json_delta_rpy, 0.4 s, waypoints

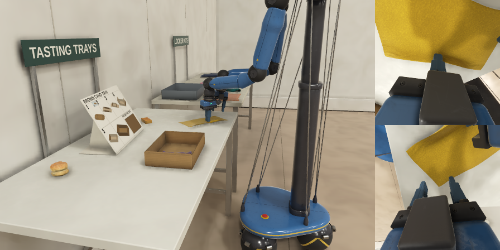R 425 -79 61, 16 -2 -99, 91 39 14, 56. L 461 55 27, 6 -6 -100, -70 -71 0, 0. Base. Camera 37 1838 531, 29 -92 -28, -96 -29 -2

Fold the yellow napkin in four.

{"right": {"position": {"x": 9.6, "y": -6.1, "z": -2.3}, "rotation": {"roll": 0.1, "pitch": 3.8, "yaw": 10.9}, "grip": 0.65}, "left": {"position": {"x": -5.2, "y": 5.6, "z": -12.6}}, "base": {"forward": 0.0, "left": -0.2, "turn_left": 0.0}}
